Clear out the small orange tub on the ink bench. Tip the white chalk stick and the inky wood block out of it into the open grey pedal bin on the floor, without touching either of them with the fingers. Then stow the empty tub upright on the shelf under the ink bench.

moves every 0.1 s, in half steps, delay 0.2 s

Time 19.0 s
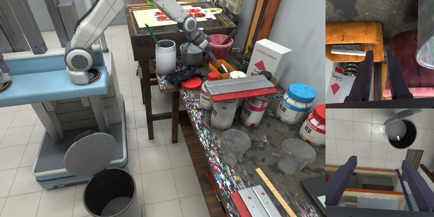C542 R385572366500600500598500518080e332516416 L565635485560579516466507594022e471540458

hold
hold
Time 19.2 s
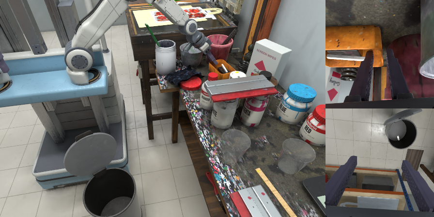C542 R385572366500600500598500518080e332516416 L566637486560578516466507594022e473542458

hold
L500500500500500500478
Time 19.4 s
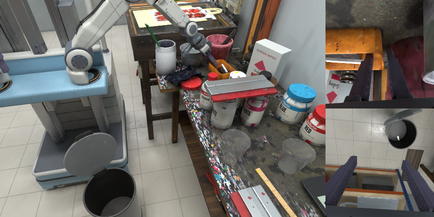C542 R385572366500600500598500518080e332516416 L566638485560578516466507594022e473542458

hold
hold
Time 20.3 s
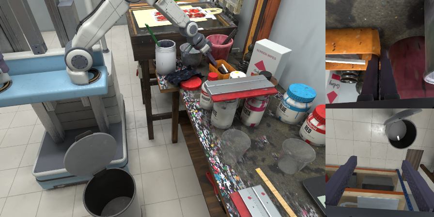C542 R385572366500600500598500518080e332516416 L566636485560578516466507594002e473541457

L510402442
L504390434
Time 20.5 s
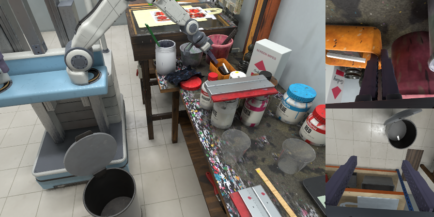C542 R385572366500600500598500518080e332516416 L567629480560578516467507594009e471539455

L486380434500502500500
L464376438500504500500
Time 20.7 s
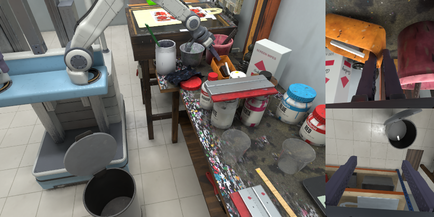C542 R385572366500600500598500518080e332516416 L568623476560578516467507594013e468535452

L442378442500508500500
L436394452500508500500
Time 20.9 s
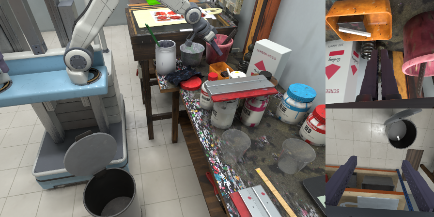C542 R385572366500600500598500518080e332516416 L566613471560578515467507594000e462531449

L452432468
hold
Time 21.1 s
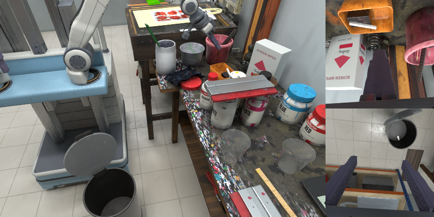C542 R385572366500600500598500518080e332516416 L560603467561578514469507595000e455526446

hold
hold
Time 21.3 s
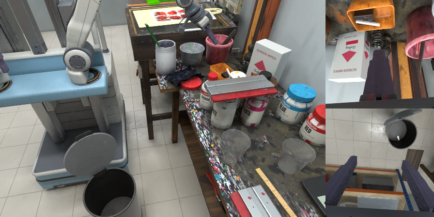C542 R385572366500600500598500518080e332516416 L557600465561578513470507595000e451524445

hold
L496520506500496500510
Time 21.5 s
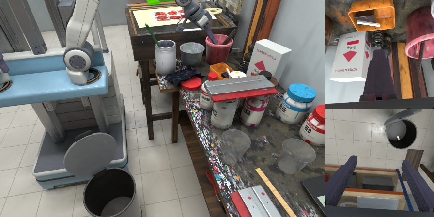C542 R385572366500600500598500518080e332516416 L557599465561578513471507595000e450524445

L490542514500494500515
L486570524500490500500
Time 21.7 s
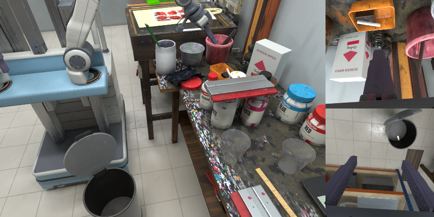C542 R385572366500600500598500518080e332516416 L557601465561578514470507595015e451524445

L484586532500488500507
L492592534500488500500
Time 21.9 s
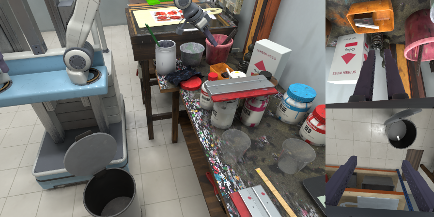C542 R385572366500600500598500518080e332516416 L556605467560578515468507595015e452524446

L502592532
L512578526500494500500
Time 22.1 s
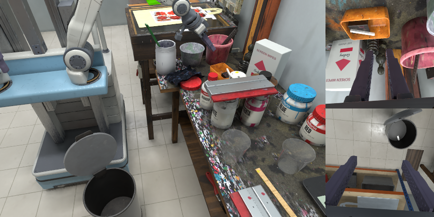C542 R385572366500600500598500518080e332516416 L555614470560578517464507593022e454526447

L516564520
L514540512
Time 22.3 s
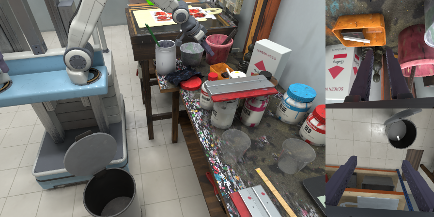C542 R385572366500600500598500518080e332516416 L556620472559578518463507593022e458528448

hold
hold
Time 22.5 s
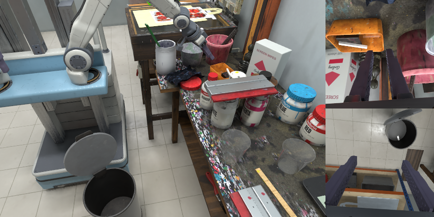C542 R385572366500600500598500518080e332516416 L557624473559578519462507592022e461530449

L500500502
hold
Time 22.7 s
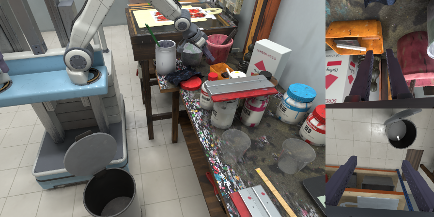C542 R385572366500600500598500518080e332516416 L558624473559578519462507592022e462531449

hold
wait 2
L512518506
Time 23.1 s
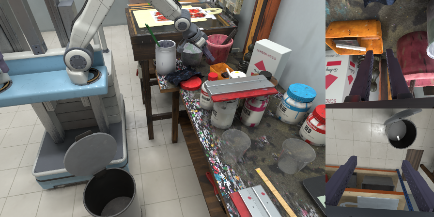C542 R385572366500600500598500518080e332516416 L557624473559578519462507592022e462531449

L524536512
L534554516
L536558516
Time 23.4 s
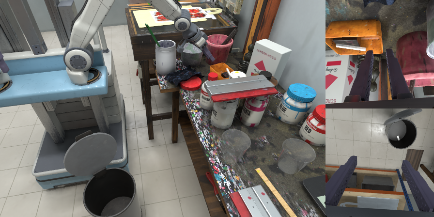C542 R385572366500600500598500518080e332516416 L558625474559578519462507592022e464532450

L532556514
L528550512
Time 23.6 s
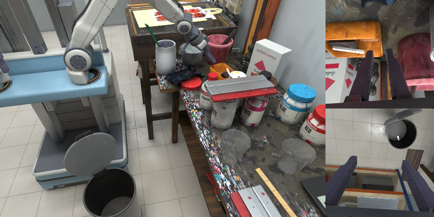C542 R385572366500600500598500518080e332516416 L561629475559579519462507592022e468535451

L522540510
L518532508
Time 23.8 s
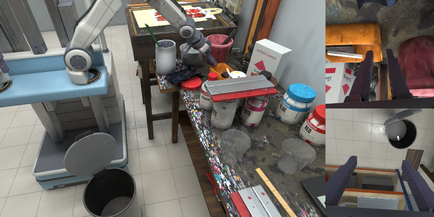C542 R385572366500600500598500518080e332516416 L564635476559579519462507592022e471538452

L512520504
hold
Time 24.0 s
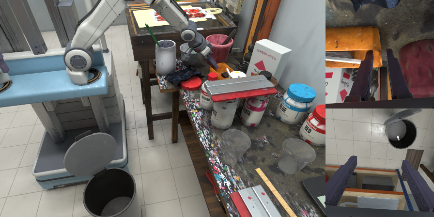C542 R385572366500600500598500518080e332516416 L566638477559578519462507592022e473541453

hold
hold
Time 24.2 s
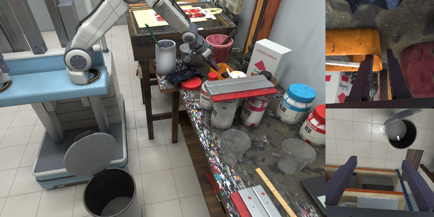C542 R385572366500600500598500518080e332516416 L567639477559578519462507592022e474542453

hold
L500500500498500500478
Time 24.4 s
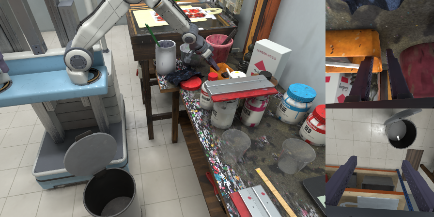C542 R385572366500600500598500518080e332516416 L567639477559578519462507592022e474542453

hold
hold
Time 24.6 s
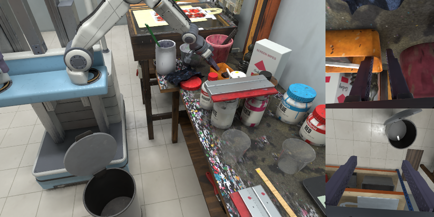C542 R385572366500600500598500518080e332516416 L567639477559578518462507592017e474542453

hold
hold
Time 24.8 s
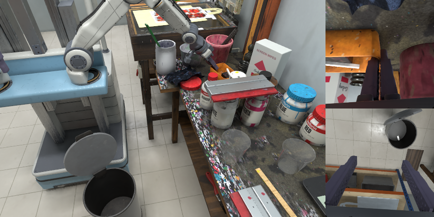C542 R385572366500600500598500518080e332516416 L567639477559578518462507592002e474542453

hold
L500484502
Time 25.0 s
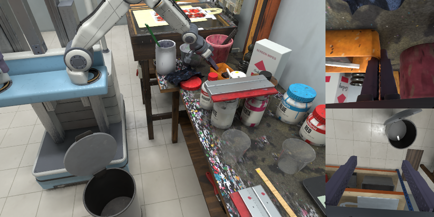C542 R385572366500600500598500518080e332516416 L567639477559578518462508592002e474542453

L500464502
L502430502
L500404500500500500500
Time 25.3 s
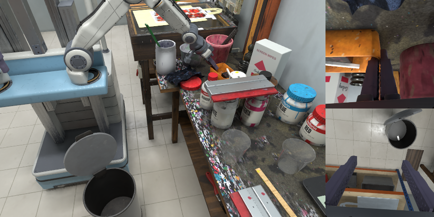C542 R385572366500600500598500518080e332516416 L567638478559579518462507592002e474541453

L490382492500502500500
L476370482500504500500
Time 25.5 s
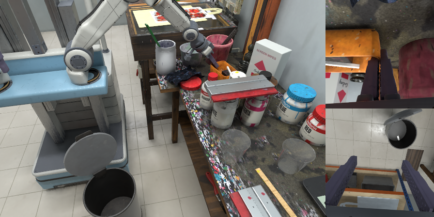C542 R385572366500600500598500518080e332516416 L567633478559579518462507592002e471538452

L456368468500506500500
L438376454500508500500
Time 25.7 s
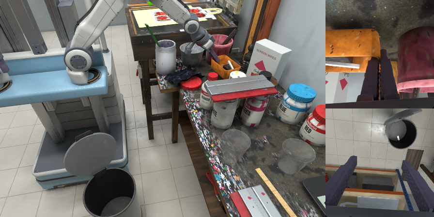C542 R385572366500600500598500518080e332516416 L566624477559579518462507592002e466534451

L422386442500512500500
L412398432498514500500
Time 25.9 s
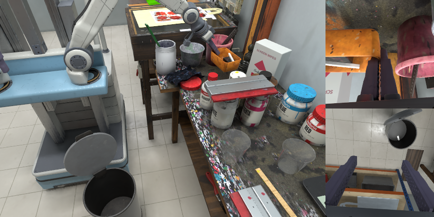C542 R385572366500600500598500518080e332516416 L563613475559579517464507593002e459529449

L406412422498516500500
L402426412498518500500
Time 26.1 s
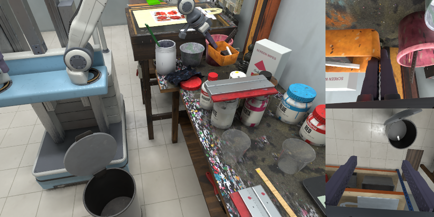C542 R385572366500600500598500518080e332516416 L554602469560578515468507595002e450523446

L400446400500520500500
L398464392500522500500
